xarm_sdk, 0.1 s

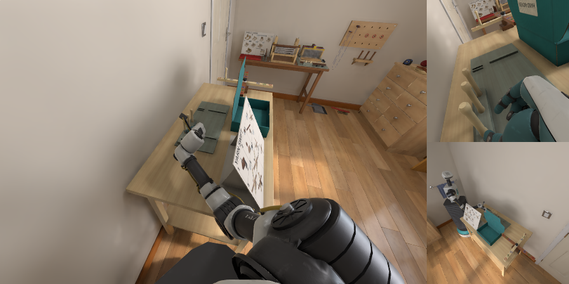R 641 -384 83, 81 6 -58, 7 -100 0, 16, tips 15 26 125, 15 69 125, 7 44 74, -10 40 66, -21 39 59. Base. Head -40 42. Camera 82 -57 622, 53 -47 -70, -64 -77 3
arm.set_servo_cartesian([641.0, -384.2, 83.0, -179.8, -54.7, 3.8])
arm.set_gripper_position(139)
arm.move_thumb(15.4, 25.7, 124.6)
arm.move_index(15.0, 68.8, 125.3)
arm.move_middle(6.7, 43.9, 74.3)
arm.move_ring(-9.8, 40.2, 65.8)
arm.move_little(-21.4, 38.8, 59.3)
base.move(0.0, 0.0, 0.0)
head.move(-39.9, 42.0)

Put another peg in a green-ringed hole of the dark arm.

arm.set_servo_cartesian([668.2, -382.0, 68.8, -179.8, -54.7, 3.8])
arm.set_gripper_position(136)
arm.move_thumb(15.5, 25.4, 124.5)
arm.move_index(14.9, 67.9, 125.3)
arm.move_middle(6.6, 44.0, 74.5)
arm.move_ring(-9.9, 40.2, 65.8)
arm.move_little(-21.1, 38.9, 59.4)
head.move(-39.8, 42.0)
